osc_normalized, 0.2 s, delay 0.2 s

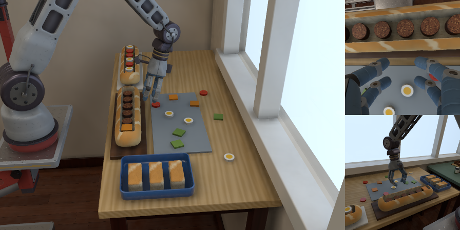R 675 178 103, -27 -12 -95, 0 99 -13, 41, tips 18 -29 147, 18 28 147, -18 28 146, -18 -28 146. Base. Camera 651 -1032 779, 8 84 -54, 100 -9 0

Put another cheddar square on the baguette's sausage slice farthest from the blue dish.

[0.150, 0.225, -0.071, 0.053, -0.013, 0.002, 0.35, 0.000, 0.000, 0.000, 0.000, 0.000, 0.000, 0.000, 0.000, 0.000, 0.000, 0.000, 0.000, 0.000, 0.000, 0.000]
